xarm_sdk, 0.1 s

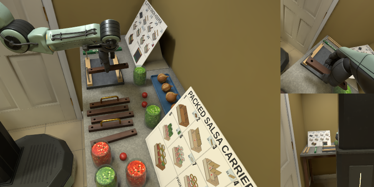R 612 18 147, 1 -1 -100, -14 99 -1, 20, tips 19 36 148, 31 75 150, 8 76 150, -13 52 67. Base. Camera 651 -786 711, 12 72 -68, 99 -14 2
arm.set_servo_cartesian([612.5, 17.7, 147.1, -179.4, 0.3, -172.1])
arm.set_gripper_position(149)
arm.move_thumb(19.3, 36.2, 148.3)
arm.move_index(30.7, 75.5, 149.7)
arm.move_middle(7.6, 75.5, 149.5)
arm.move_ring(-13.3, 52.0, 67.4)
base.move(0.0, 0.0, 0.0)

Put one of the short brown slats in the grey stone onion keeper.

arm.set_servo_cartesian([600.2, 46.3, 169.2, -179.8, -0.2, -173.6])
arm.set_gripper_position(36)
arm.move_thumb(21.3, 60.2, 140.3)
arm.move_index(28.9, 64.0, 146.2)
arm.move_middle(7.4, 64.2, 144.7)
arm.move_ring(-13.3, 51.4, 67.3)
